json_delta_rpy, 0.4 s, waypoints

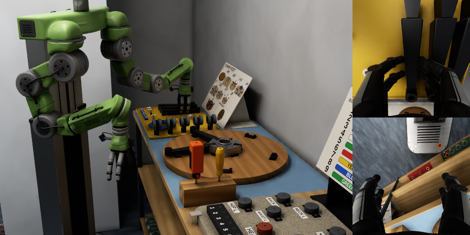R 266 -180 59, 0 0 -100, 0 100 0, 126, tips 18 -74 147, 18 74 147, -18 74 147, -18 -74 147. L 222 711 30, -5 -3 -100, -50 87 0, 28, tips 18 22 147, 18 -22 147, -18 -22 146, -18 22 146. Base. Camera 966 -1565 782, -31 90 -32, 95 32 -1

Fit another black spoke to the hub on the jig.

{"right": {"rotation": {"roll": 0.1, "pitch": 0.0, "yaw": 0.0}}, "left": {"position": {"x": 0.5, "y": -0.8, "z": -0.6}, "grip": 0.08, "thumb": {"thumb_x": 0.0, "thumb_y": -24.1, "thumb_z": -11.1}, "index": {"index_x": 0.0, "index_y": 31.7, "index_z": -15.1}, "middle": {"middle_x": 0.0, "middle_y": 31.2, "middle_z": -14.9}, "ring": {"ring_x": 0.0, "ring_y": -31.4, "ring_z": -14.8}}}
